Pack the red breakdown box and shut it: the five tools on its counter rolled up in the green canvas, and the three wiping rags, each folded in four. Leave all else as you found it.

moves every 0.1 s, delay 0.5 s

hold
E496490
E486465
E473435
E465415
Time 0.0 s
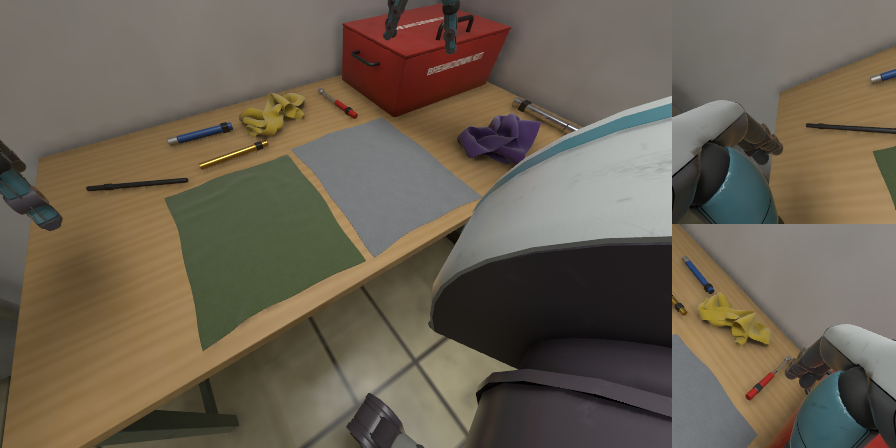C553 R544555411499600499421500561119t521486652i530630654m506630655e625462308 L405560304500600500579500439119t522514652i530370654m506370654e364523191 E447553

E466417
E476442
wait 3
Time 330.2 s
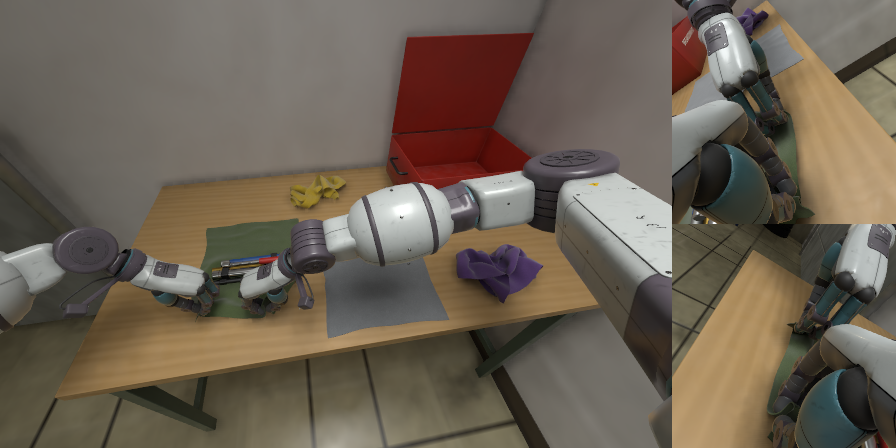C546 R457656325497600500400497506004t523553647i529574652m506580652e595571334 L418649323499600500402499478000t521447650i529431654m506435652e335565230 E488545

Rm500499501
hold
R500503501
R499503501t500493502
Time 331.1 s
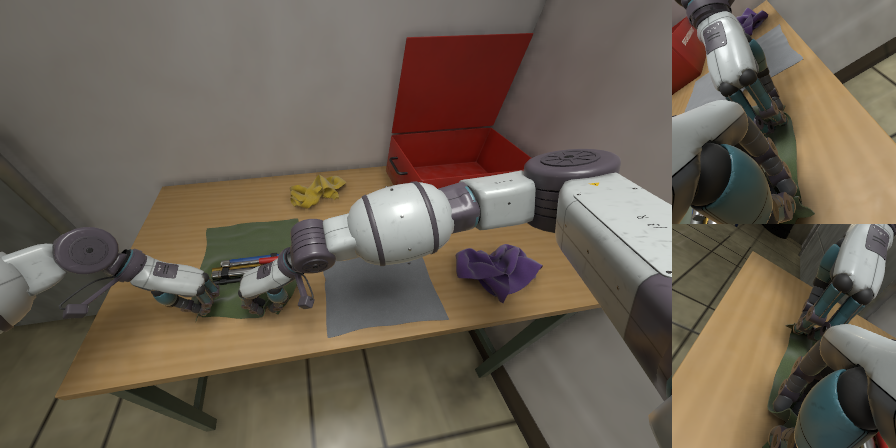C546 R457656325497600500400497506014t522544651i529578654m506580654e595571334 L418650323499600500402499478000t521447650i529431654m506435652e335565230 E488545

R499504501t503524492i500484495m500492497
Rt503524491i500484494m500492497
Rm500494498
Rm501495498
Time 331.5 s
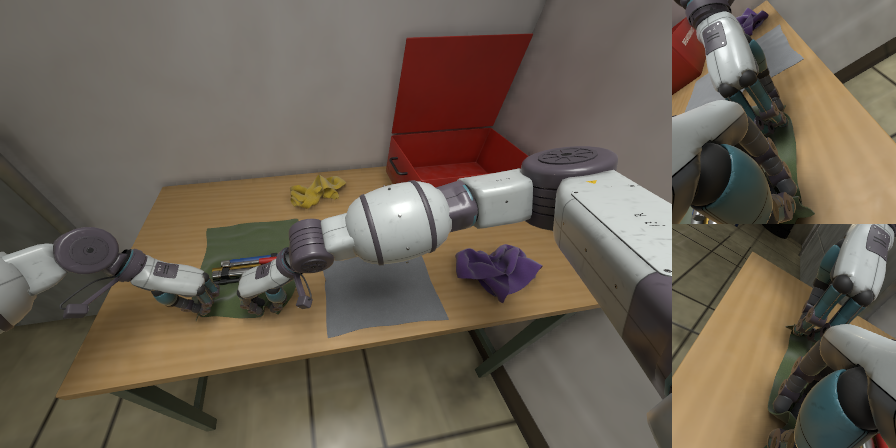C546 R456656325497600500400497505016t521541652i529578654m506577654e594570335 L418650323499600500402499478000t521447650i529431654m506435652e335565230 E488545

Rt502517493i499487495m501495498
Rm500494498
Rt502517493m500494498
Ri500486495
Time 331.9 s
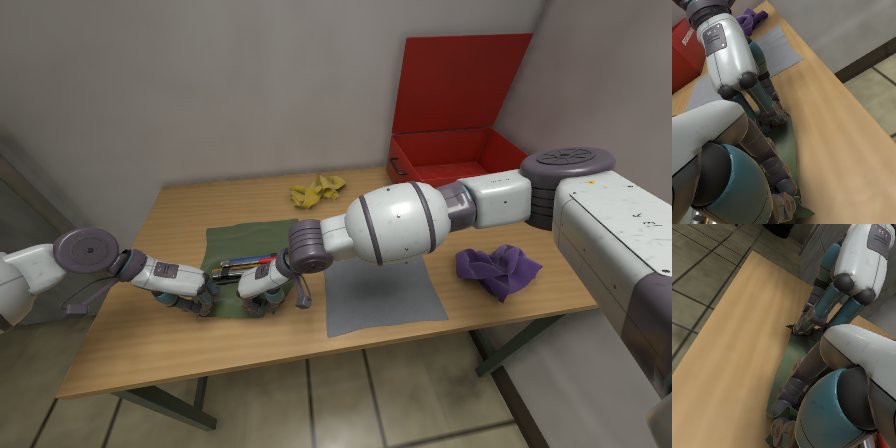C546 R456656325497600500400497506000t523552650i530570652m506571652e593571334 L418650323499600500402499478000t521447650i529431654m506435652e335565230 E488545

Rt502518493
Rm500494498
R500501500i500485495
R501499500t502519492
R502497501m501494498
R503493501t502520492i499485494m501494498
R503490502500500499500m501494498
R504489502i499484494m501493497
R503490501t502520491
R503492500
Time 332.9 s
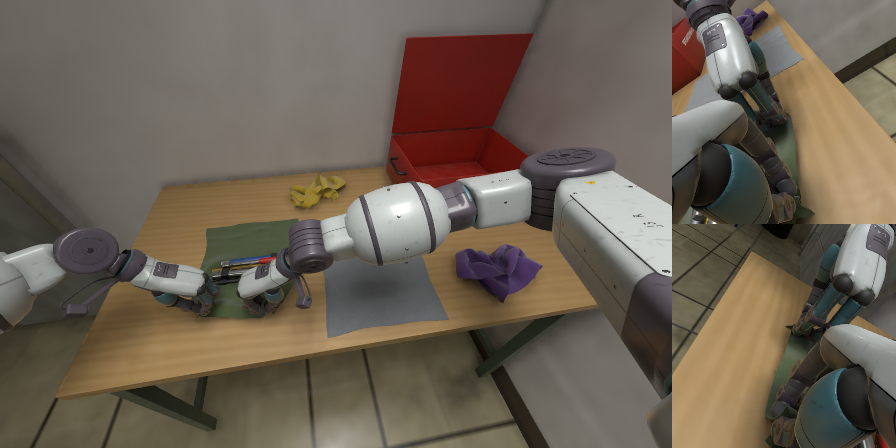C546 R456656325497600500400497506000t522553650i530570653m505569653e594571334 L418650323499600500402499478000t521447650i529431654m506435652e335565230 E488545

R502494500500500499500t502521491
Rm500492497
R500498500i499483493
hold
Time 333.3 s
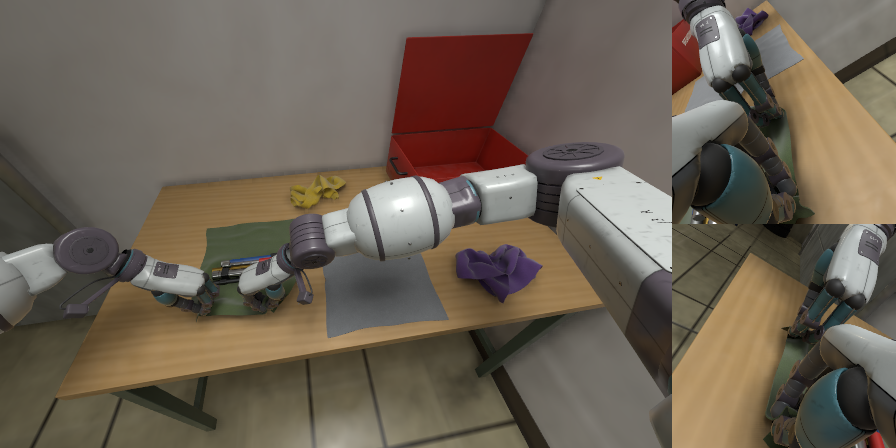C546 R457653326498600500400498506000t522553651i530570654m506569653e595568334 L418650323499600500402499478000t521447650i529431654m506435652e335565230 E488545

hold
R501500501
R501497503498499499500 L500496504498500500500
R500493507496498499500 L500492508496500499500
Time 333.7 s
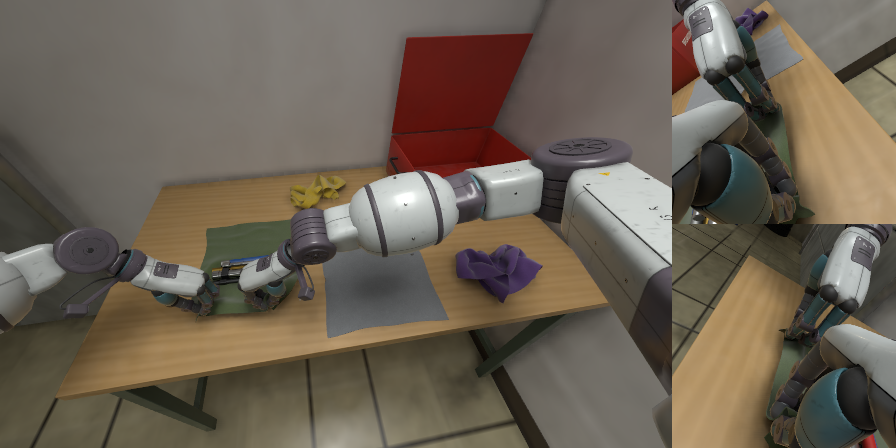C546 R458650326498600500400498506000t522553651i530570654m506569653e596567335 L418650323499600500402499478000t521447650i529431654m506434653e335565230 E488545

R499488512493498498500 L499487514493499498500t504479491
R499487516491498497500 L498486517491499498500
R499484519490498497500 L498484520490500498500
R499485520490499498500e494490504 L498484521490500498500
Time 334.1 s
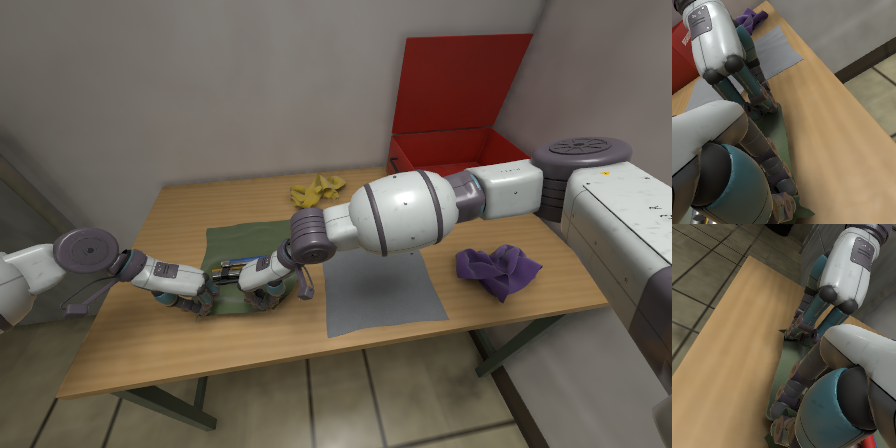C546 R458650326499600500400499506000t522553651i530569654m506569654e595566335 L418650323499600500402499478000t521447650i529431654m506434653e335565230 E488545

R499485521490500498500e494495503 L499485522490500498500e509498529
R499487521490500498500e494500502 L498486522490500499500t504479491
R499489523490500498500e492504502 L498488523490500499500
R499493524489500498500e490508502 L498493524490500499500
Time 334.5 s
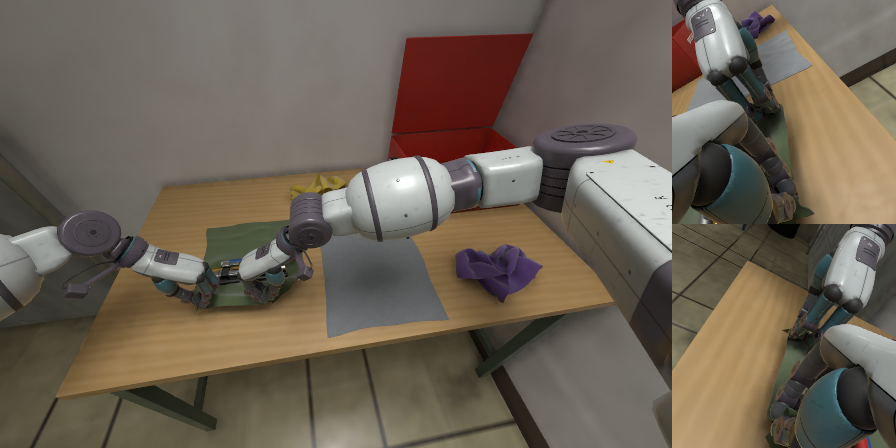C546 R458646330501600492400501503000t522553651i530569654m506568654e594561336 L417645327501600491403499478000t521447651i529431654m506434653e336566236 E488545

R499497526489500498500e488512502 L498497525489500499500
R498499527489500498500e486512502 L497499527489500499500
R498501527489500498500e482512503 L497501526489500499500t504479491i500518493
R498502526489500498500e480512503 L497502526489500499500m500506497
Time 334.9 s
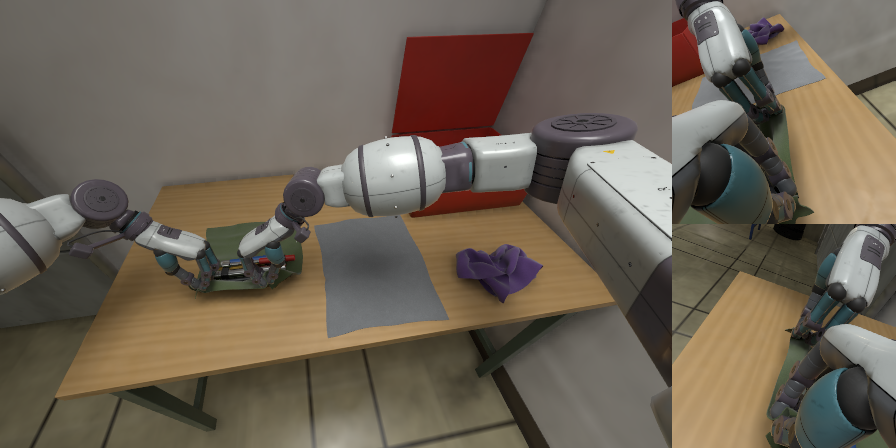C546 R458640338504598478400504502000t522553651i530569654m506568654e591559337 L417639335504597478402499478000t521447651i529431654m506434653e340565247 E488545

R497501527489501498500e478511503 L497502526489500499500
R497504525489501497500 L498504526489500499500t504478491
R497508525489500497500 L498508525489500499500
R498511523490500498500 L498510523489500499500i501519492
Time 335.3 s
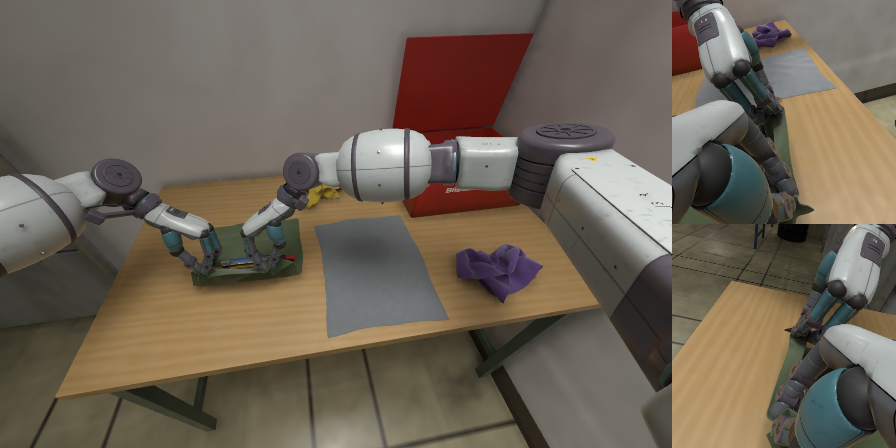C546 R457638347506593464400506501000t522553651i530569654m506568654e586563338 L416637344506593463402498479000t521446651i529431654m506434653e347567260 E488545

R499512519492500498500 L498511519491500499500m501507497
R499509514494500498500 L499509514493500500500
R499505507
L500502501t503480491
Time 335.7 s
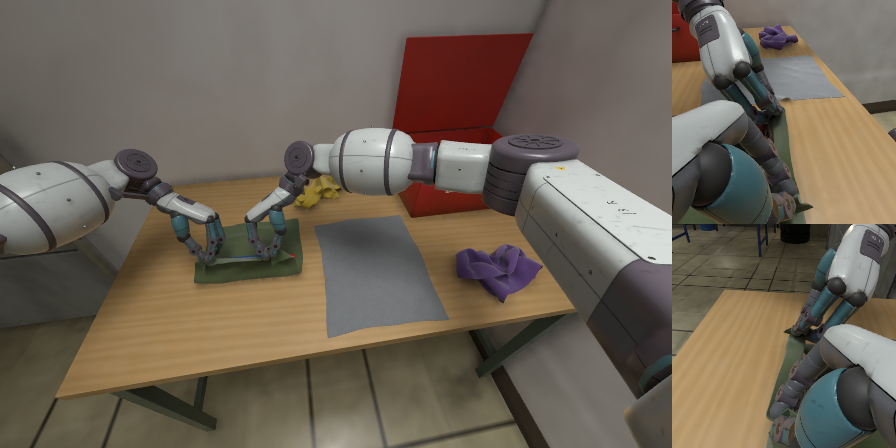C546 R456638357508586449400509500000t522553651i530569654m506568654e577568340 L415637354508586449402497479000t521446651i528431654m506434653e357569275 E488545

hold
L500500500
hold
hold
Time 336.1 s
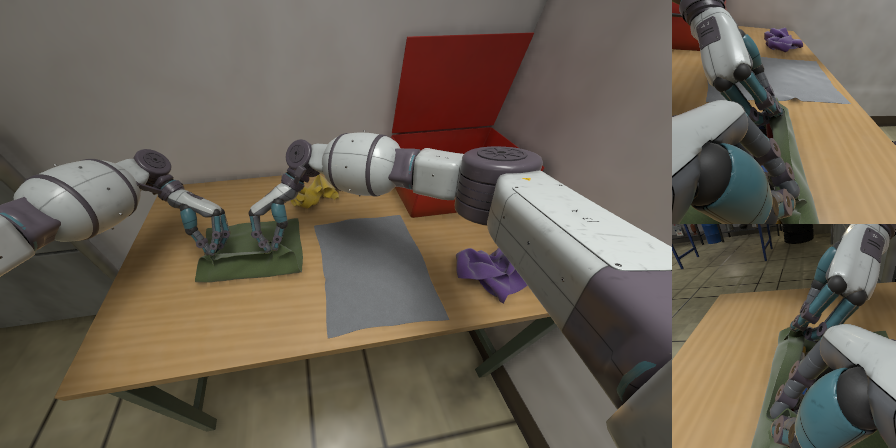C546 R455642364510578439401511499000t522553651i530569654m506568654e567573340 L414641361510578438402496479000t521444651i531435653m506434653e369573286 E488545

hold
R500502502499500500500 L499501502499500500500
R500504504498500500500 L499504503498500500500
R500507506497500500500 L499507506497500499500
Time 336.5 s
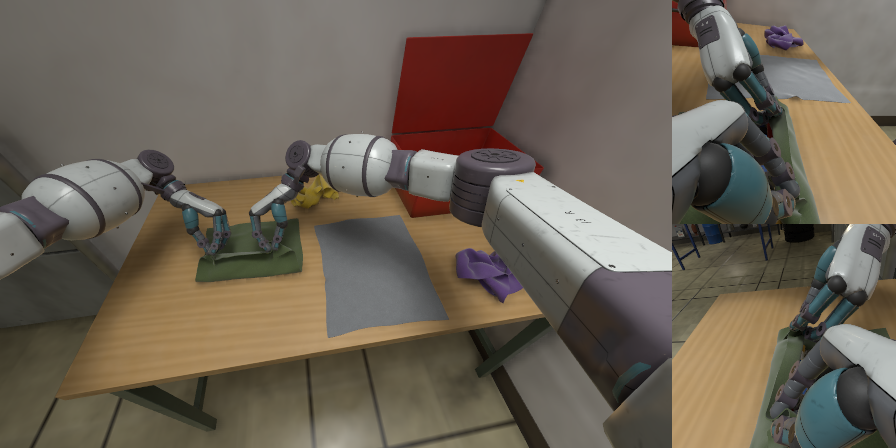C546 R455642365510578438401512498000t522553651i530569654m506568654e566574340 L414641362510578438402495479000t521444651i532434653m506434653e370574288 E488545

R500509508496500499500 L499510508496500499500
R499510509495500499500 L498510509496500500500
R499510509495500499500e481506500 L498510508496501500500
R499510509496500499500e481505499 L498509508496501500500
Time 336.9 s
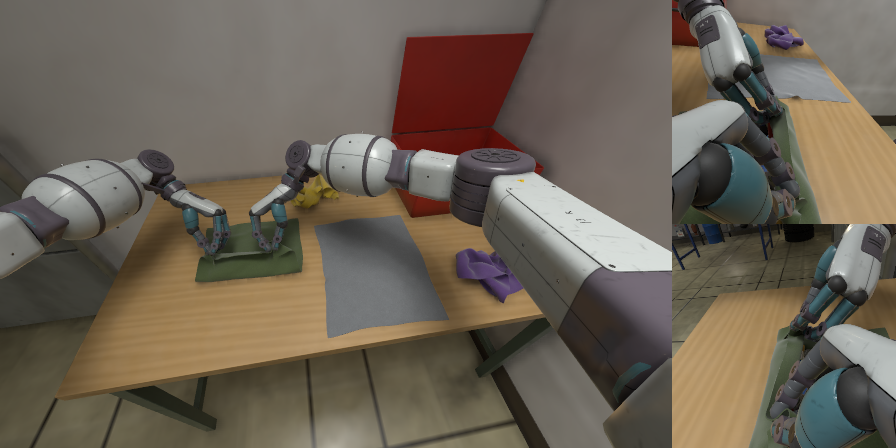C546 R455643365510578438401512499000t522553651i530569654m506568654e566574340 L414641362510578438402495479000t521444651i532434653m506434653e370574288 E488545

R500509508497499499500e481505499 L498509508496500500500
R500508506497499499500e483506498 L499508507496500500500
R501509505497500499500e487505499 L499507505
R501509504 L500504504
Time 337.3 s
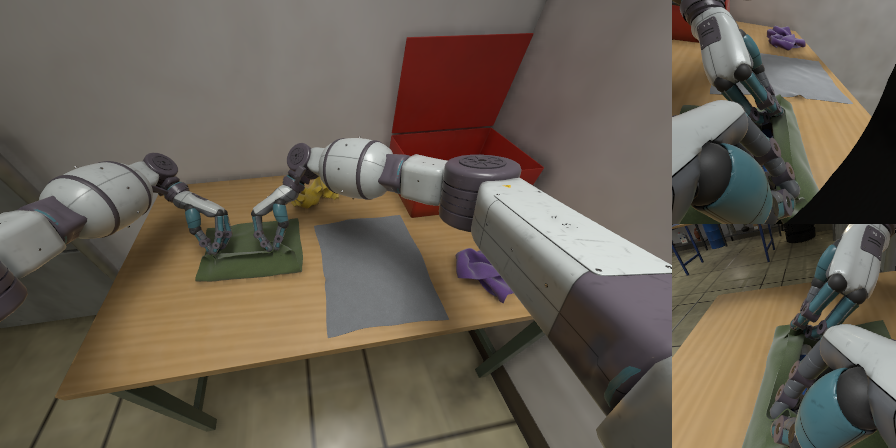C546 R455646368510574434401512498000t522553651i530569654m506568654e561577340 L414645365511574434402496479000t521444651i532434653m506434653e377576292 E488545

hold
hold
hold
hold
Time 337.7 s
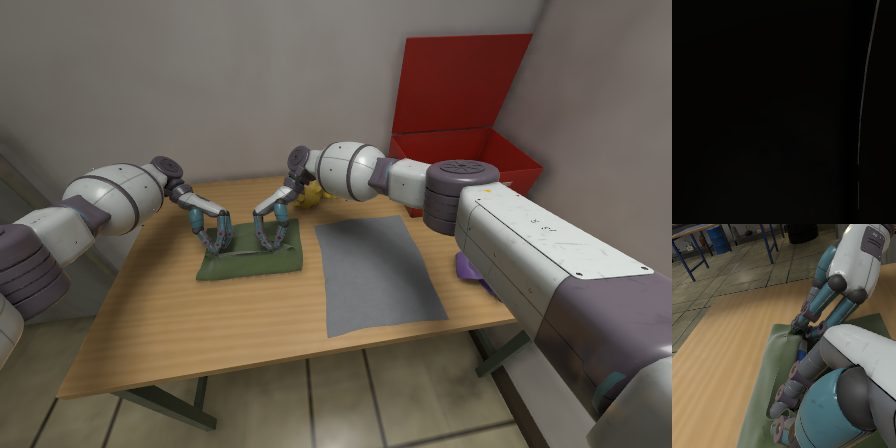C546 R454648371511571430401512497000t522553651i530569654m506567653e554579340 L413648368512570430402495479000t521444651i532434653m506434653e387579299 E488545

hold
L499501501
Rt502518492i499486494m500497499 Lt503484493i498512495m500505498
R502505499t500501498i499499498m500507501 L499500501t501501499i498499499m500494500
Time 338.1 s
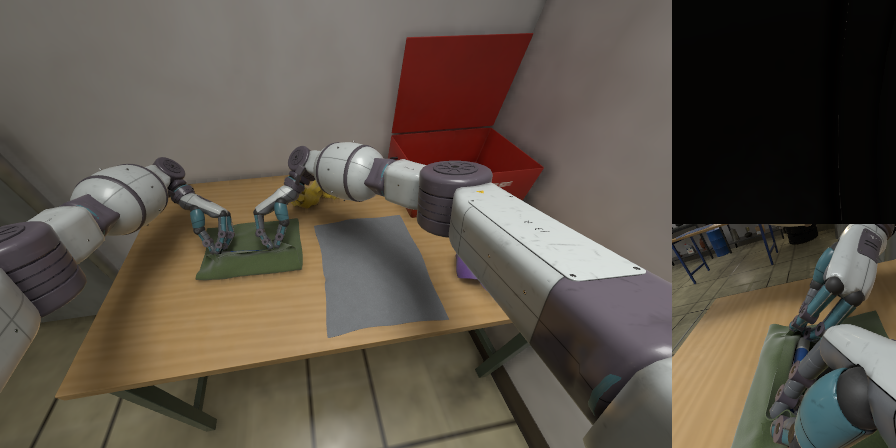C546 R454649372511570429401513497000t523553651i530569654m506566652e552579339 L413649368511570429402495480000t521444651i532434653m506434653e389580301 E488545

R503504499t499482502i499514501m500518503 L498500501t500520502i499484501m500481502
R503503500t499475503i500519501m500516503 L498500501t502522503i499479502m500483501
R503502500t498474502i500519501m500517504 L498500501t500524502i499482501m500487500
R502502499t499488500i500509500m500519504 Lt500514501m500488500
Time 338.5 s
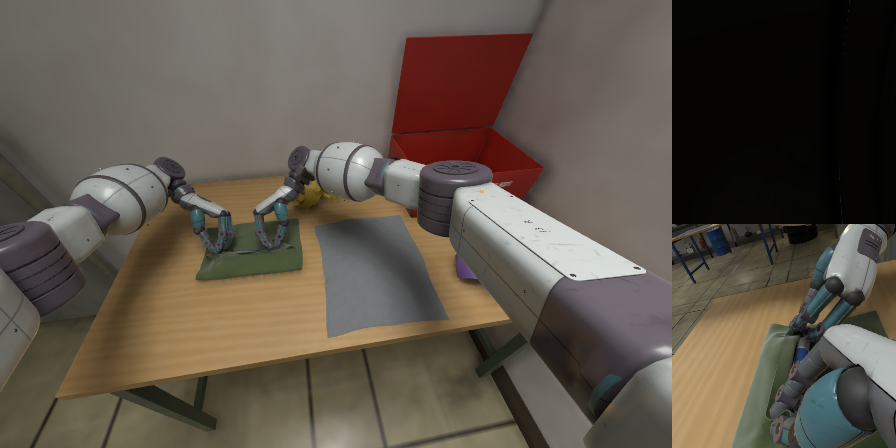C546 R454648372511570429401513497000t523553651i530569654m506566652e552579339 L413649368511570429402495480000t521444651i532434653m506434653e389579301 E488545

R502501499t500497500i500502500m500521504 L498499500t499507500m500493500
Ri500499500m500519504 L498499500i500499500m500498500
R502500500m500512502 L497499500
R502500499i500499500m499507502
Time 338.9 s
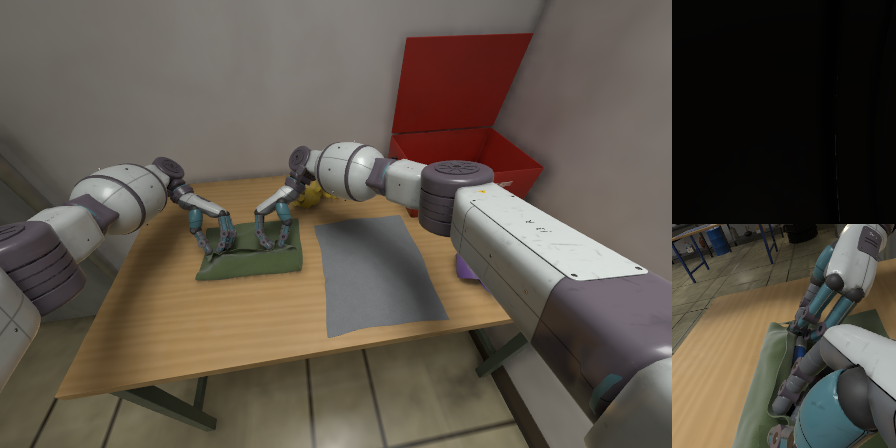C546 R455649372511570429401513497018t522539653i530581654m506573650e552579339 L412649368511570429402495480018t522459652i530420655m506420654e389579300 E488545

R503499500t500505499i500499500m500501500 L499500500
Rt501512498i500495499m500493499 L498499501
R502498500t501519496i500490498m500490498
R502498500t501520495i500488497m500490498 L498499500
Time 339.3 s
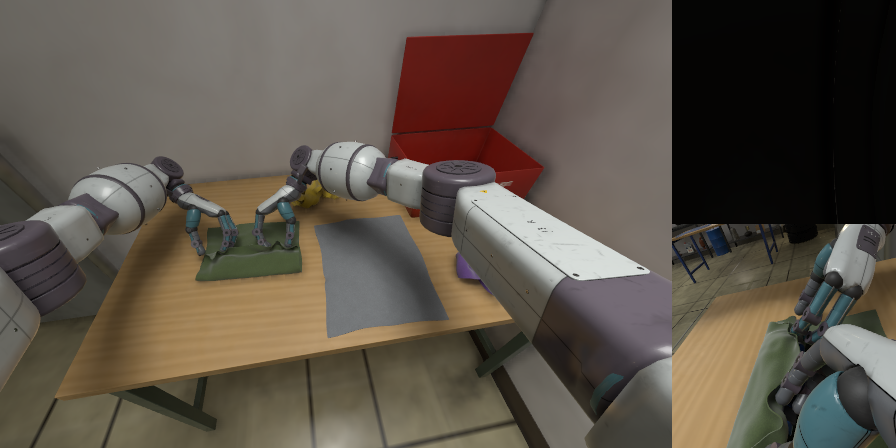C546 R456648372511570429401513497043t521527653i530589654m506593654e553579339 L412648368511570429402495480040t521472653i529412654m506410654e389579300 E488545

R503496503502501500500t501516495i500489497m500492498 L497498501501500500500m500499500
R504493506506502500500t500506499i500495499m500495499 L495493503505498502500t500495499i500503499m500501500
R505489508509502500500t500499501i500500501m500498500 L494489506508497503500t500500501i501500500e474485487
R505488507510503500500t499488504i500506502m500501501 L492487505510497504500t500501500
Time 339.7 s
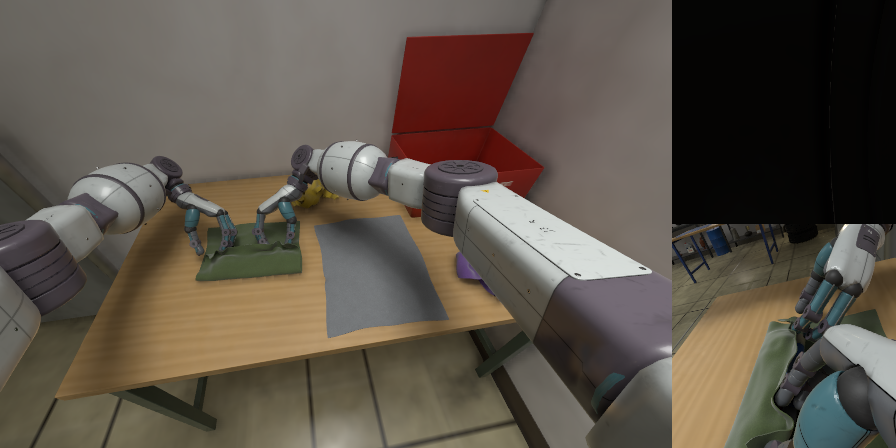C546 R457648372511570429401513497039t522532652i530587654m506596655e554579339 L411648368511570429402495480040t521472653i530412654m506411654e390579301 E488545

R504488507510503500500t499481505i500511503m500503502 L493488506510497503500t500504501i500497501m500499501
R505489508511503500500t499478504i500513502m500505501 L492489506510497504500t500502500
R505488508511503500500t499488502i500506501m500501501e520483503 L493489507510497504500t500503500i500498500m500497500
R506489508510503499500t500492500i500505500m500503500e519481502 L492488506510496504500
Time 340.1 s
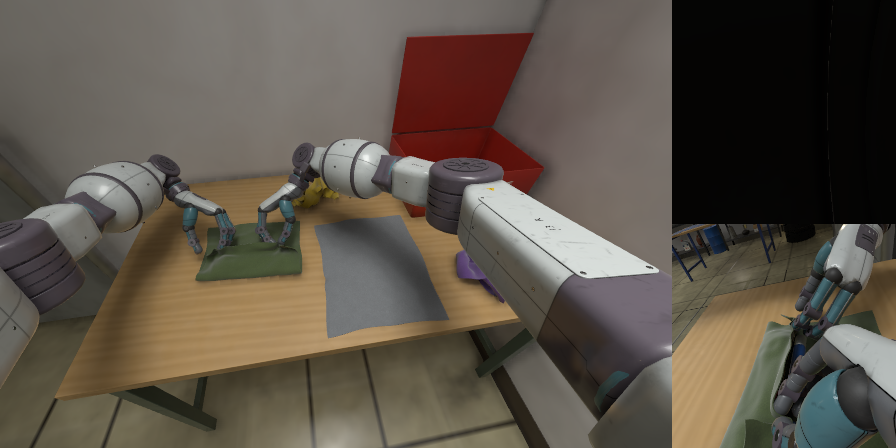C546 R458647373511572431401513498007t523552647i530574651m506585652e557577339 L410647369511571431402494479039t521471653i529412654m506411654e388578300 E488545

R504490507508502500500t500496500i500503500m500503500 L495490504508497502500i500499500
Rm500503500 L497495502
Rt500498500 L499500501
R500501501 L500501501500500500500
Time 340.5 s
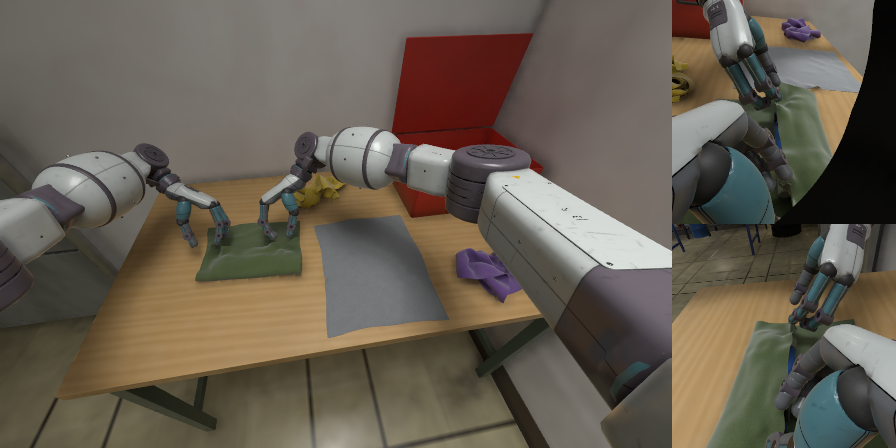C546 R460642377509581442401514504031t522534653i530585654m506587654e565572341 L407643372509581441404492474041t521473653i530411655m506411655e377572294 E488545

hold
L500500500
hold
hold
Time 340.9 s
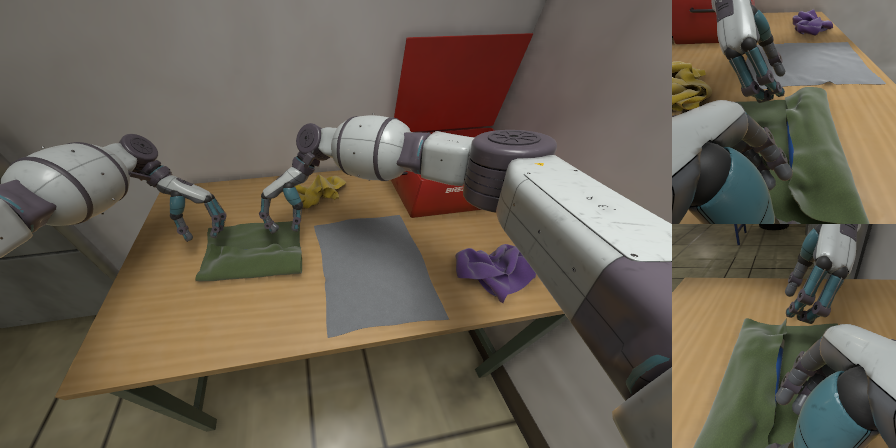C546 R461639380508587451401514508044t521526653i530590654m506591654e571566341 L405639375508587450405492470045t521475653i530409655m506409654e370569290 E488545

hold
R499500499503500500500 L502501499503500501500
R499500496507499500500 L503500497507501502500
R498498493511498501500 L504499494511502502500
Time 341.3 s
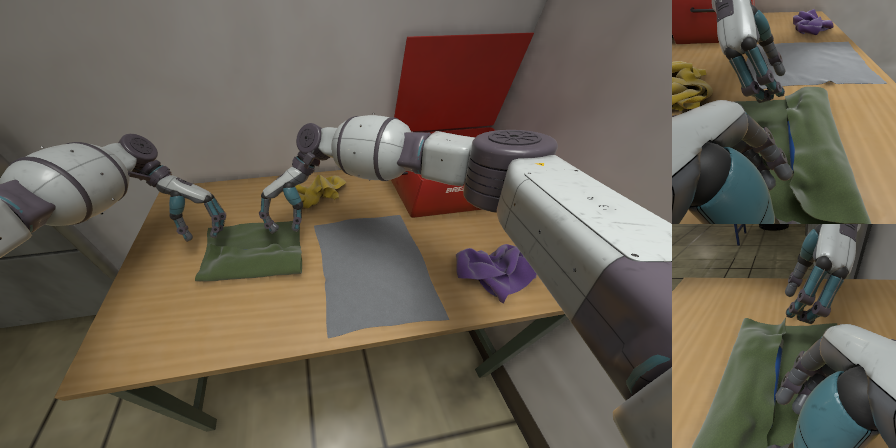C546 R461639380508587450401514508045t521525653i530590654m506591654e571566341 L405639374508587450405492470045t521475653i530409655m506409654e370568289 E488545

R498498491514498502500 L505499492513502502500
R497499491515497503500 L507500491515503502500e475494474
R498501492515497503500 L507501492515503502500
R497503492515496503500e515489498 L507501493515503501500
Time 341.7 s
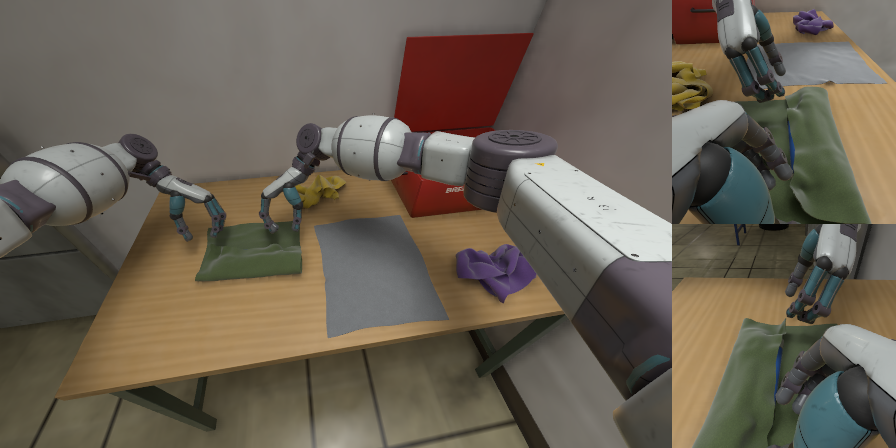C546 R461639380508587451401513508045t521525653i530590654m506591654e571566341 L405639374507587452405491470045t521475653i530409655m506409654e370568289 E488545

R498504492515496503500 L506504493515503501500
R497504492515496504500 L506504492515503501500
R498506492514496504500 L506506492515503501500
R498509492514496504500 L507508492515504501500
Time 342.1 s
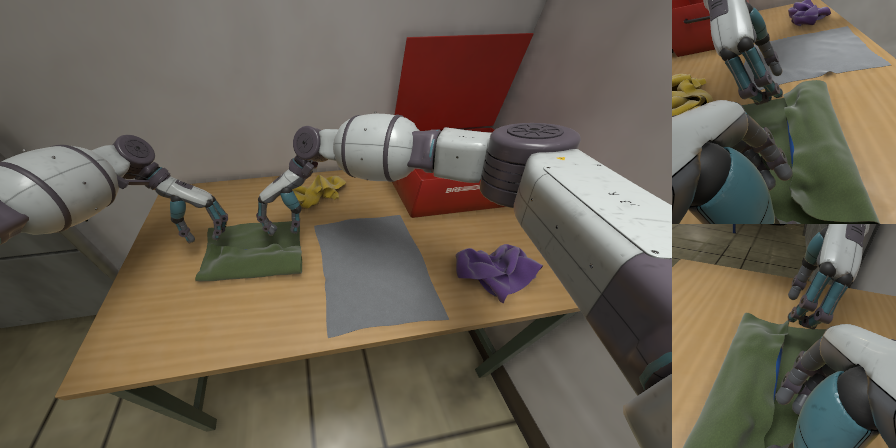C546 R461639378507594468401510508045t521525653i530590654m506591654e578563341 L407640373503594467404493472045t521475653i530409655m506409654e361567280 E488545

R498512492513496504500e512498497 L506511493515504500500
R499515494510497503500 L505514494511503500500
R499516496506498502500 L502514497507501500500
R499513498 L501512499e499503497
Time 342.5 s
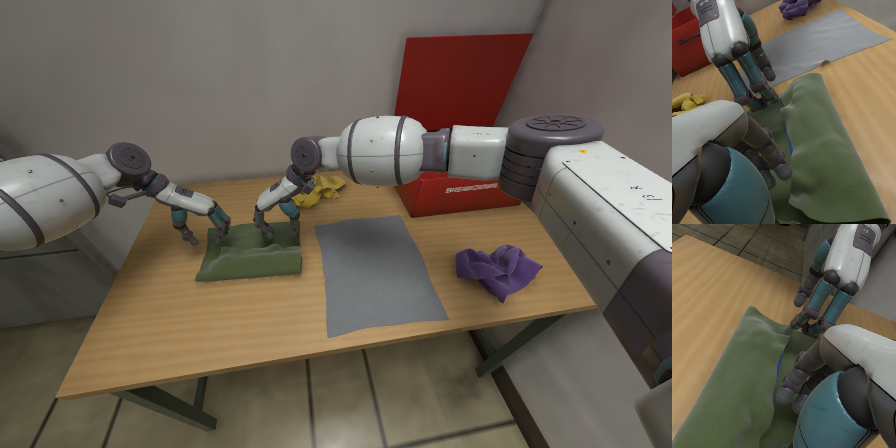C546 R459641376505599488400505504045t521525653i530590654m506591654e584559339 L409641371500599487403496475045t521475653i530409655m506409654e353567270 E488545

R500510499 L499509500e500501500
R500505501 L500506500e501500501
R500504500 L501504500
R500502500 L500502500
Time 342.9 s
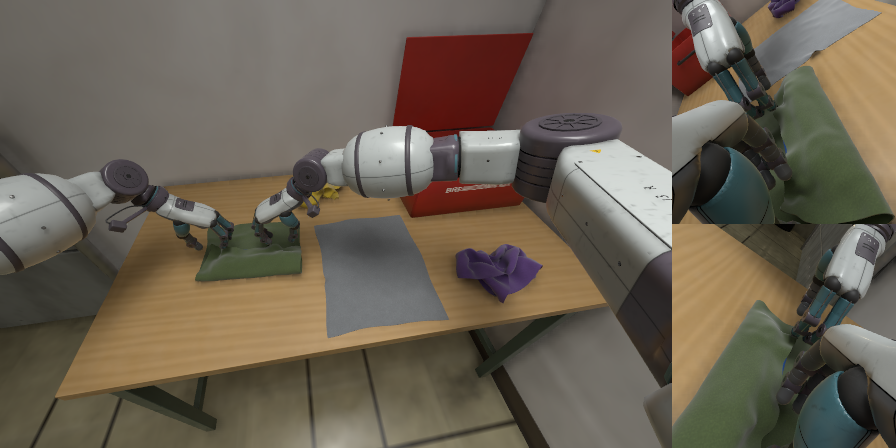C546 R459646373500600506400500500045t521525653i530590654m506591654e588559339 L412645369498600506402500479045t521475653i530409655m506409654e348569262 E488545

hold
hold
hold
hold
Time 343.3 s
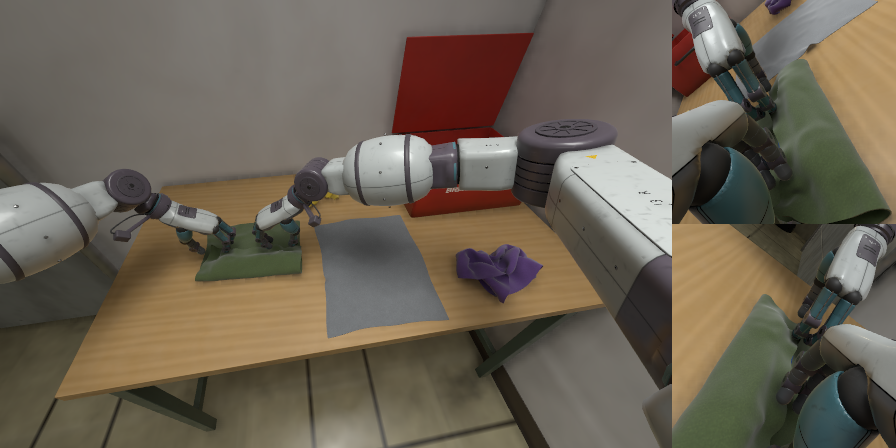C546 R458650373499600508400499499045t521525653i530590654m506591654e588561338 L412649368498600508402500479045t521475653i530409655m506409654e348570261 E488545

Ri500501501
hold
R499502501 L500501502
R498502503 L499501503
R497502505 L499501505
R497502506 L499502506i500499499
R497503506 L499503507
R497504506 L499504507
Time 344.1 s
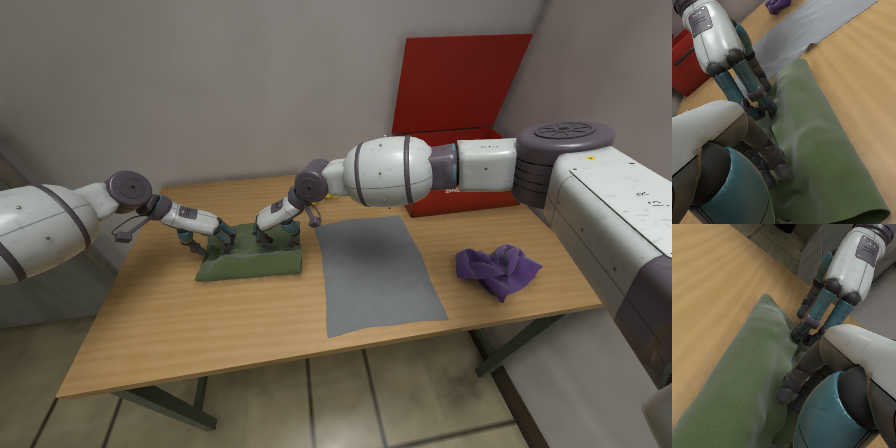C546 R458650373499600508400499499045t521525653i530591655m506591654e588562338 L412649369499600509402500479045t521475653i530410655m506409654e348570261 E488545

R498506506 L499505506
R499508506 L499507506i500499501
R499510506 L499509506
R498510505 L499512505
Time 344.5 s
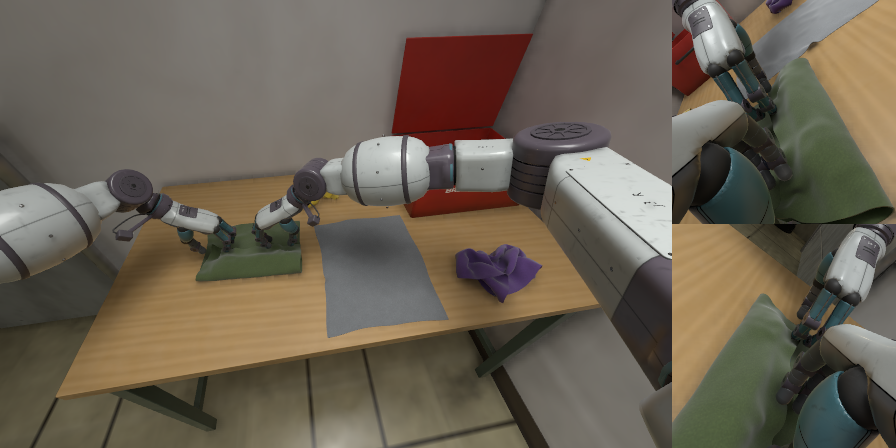C546 R457650375499600508400499499045t521525653i530591655m506591654e586562339 L412650370499600509402501479045t521475653i530410654m506409654e349571262 E488545

R499506504501500500500i500500499 L498514501
R500506501 L498516498
R500504497 L500508497
R501500495 L501499495
